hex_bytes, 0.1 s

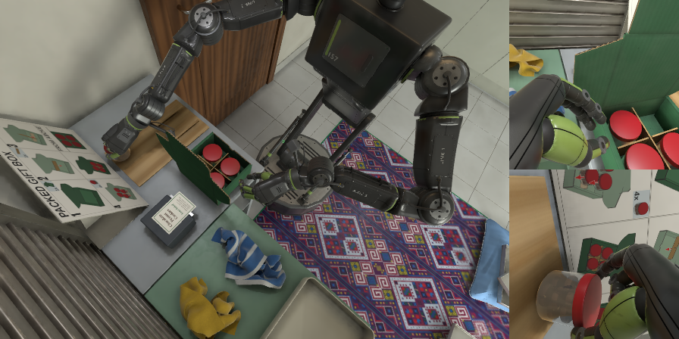R -398 804 414, -63 74 23, -36 -1 -93, 41, tips 15 8 125, 16 84 125, 6 44 63, -10 42 56, -21 41 52. L 47 713 271, -53 71 46, 66 0 75, 13, tips 15 -33 125, 24 -61 126, 6 -61 126, -10 -41 66, -22 -39 60. Base. Camera 872, 9 91 40, 100 -10 0

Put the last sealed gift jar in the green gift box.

800800800800800800BB78008008008008008008008008007F48167FC7FD80A7F4800800800800800800DBF800800800800800800800800800800800800800800800800800800
